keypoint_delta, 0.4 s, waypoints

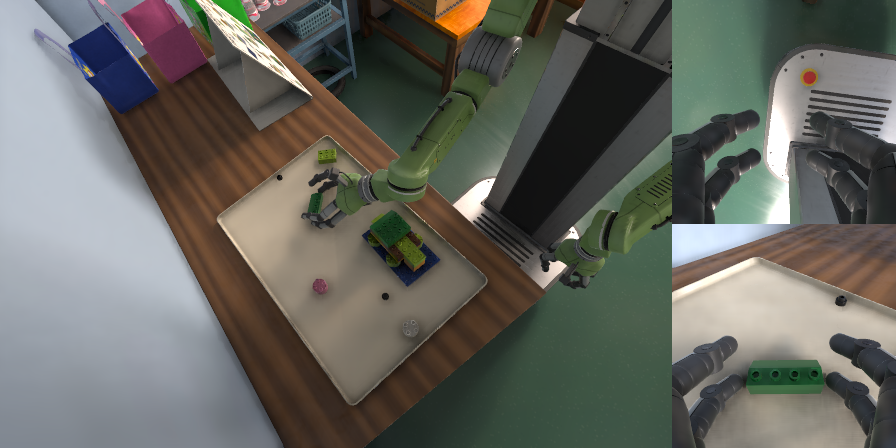R -176 724 416, -87 47 13, 15 0 99, 74, tips 19 -45 147, 18 45 146, -18 44 147, -18 -45 147. L 436 957 282, 0 100 0, -71 0 70, 40, tips 18 28 146, 18 -28 146, -18 -28 146, -18 28 146. Base. Camera 1516, -15 89 43, 99 17 0

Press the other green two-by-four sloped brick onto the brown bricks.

R501499501499500495500500504t500500500i500501500m500504501r500497501 L499500500498500503504500497t500500500i500499500m500499500r500501500 B500500500
